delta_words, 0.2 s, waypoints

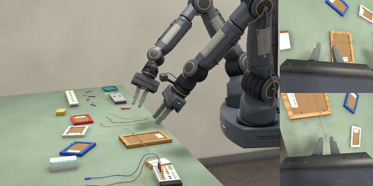R -36 467 1916, -40 80 -44, -87 -48 -8, 19. L 39 458 1636, -63 77 10, -15 -25 96, 32. Camera 582, -1 22 98, 100 5 0

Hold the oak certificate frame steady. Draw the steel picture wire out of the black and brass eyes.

R left 19 down 22 near 16 tipaway 9 ccw 1 tipleft 1 L left 10 down 26 away 32 tipaway 1 ccw 2 tipright 7
